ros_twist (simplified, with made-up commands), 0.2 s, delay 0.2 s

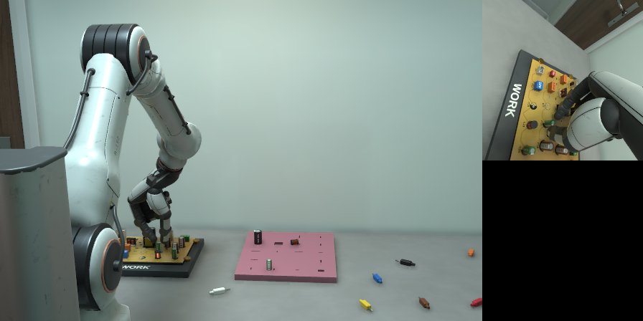R 713 67 73, 16 -18 -97, 41 91 -10, 3, tips 30 47 177, 30 84 178, 8 57 91, -14 53 83, -30 54 77. Base. Camera -658 -344 593, 96 14 -23, 13 -99 -3

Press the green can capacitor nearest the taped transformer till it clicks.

twist: {linear: {x: 0.021, y: 0.034, z: 0.001}, angular: {x: 0.39, y: 0.35, z: 0.01}}
gripper: {position: 0.002}
thumb: {thumb_x: 0.000, thumb_y: 0.000, thumb_z: 0.000}
index: {index_x: 0.000, index_y: 0.000, index_z: 0.000}
middle: {middle_x: 0.000, middle_y: 0.000, middle_z: 0.000}
ring: {ring_x: 0.000, ring_y: 0.000, ring_z: 0.000}
little: {little_x: 0.000, little_y: 0.000, little_z: 0.000}
cmd_vel: {linear: {x: 0.000, y: 0.000}, angular: {z: 0.00}}
